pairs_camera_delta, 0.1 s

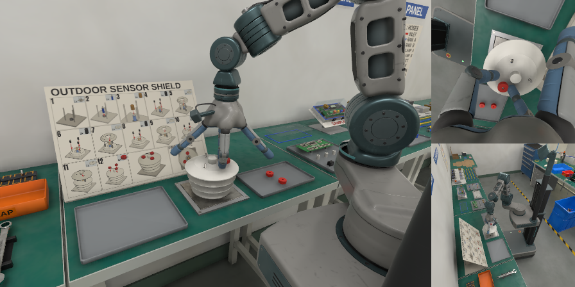R 17 39 664, -5 92 40, -1 -40 92, 30, tips 0 -23 157, 124 0 138, 0 26 159, -124 0 138. Base. Camera 411, 5 -92 -40

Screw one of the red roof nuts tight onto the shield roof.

position x=+20 y=+1 z=+1 rotation rx=-0.2 ry=+0.1 rz=-0.1 grip=-4 thumb thumb_x=+0 thumb_y=+0 thumb_z=+0 index index_x=+0 index_y=+0 index_z=+0 middle middle_x=+0 middle_y=-4 middle_z=-1 ring ring_x=+0 ring_y=+0 ring_z=+0 | base forward=+0 left=+0 turn_left=+0.0
